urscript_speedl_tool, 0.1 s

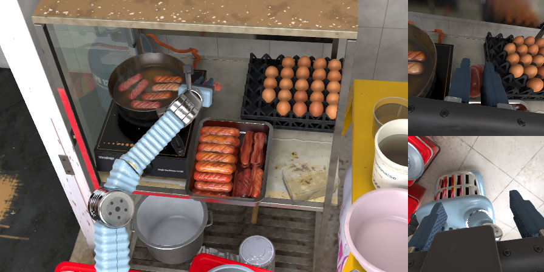R 201 1242 469, 0 100 0, 58 0 -81, 94. L -90 1274 1287, 26 41 88, 96 0 -28, 19. Camera 1518, -6 76 64, 100 7 0

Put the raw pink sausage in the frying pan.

speedl(in_tool([0.000, 0.000, 0.000, 0.00, 0.00, 0.00]), a=5) # right
rq_move(0) # right
speedl(in_tool([0.038, -0.239, 0.031, 0.26, 0.13, -0.08]), a=5) # left
rq_move(205) # left
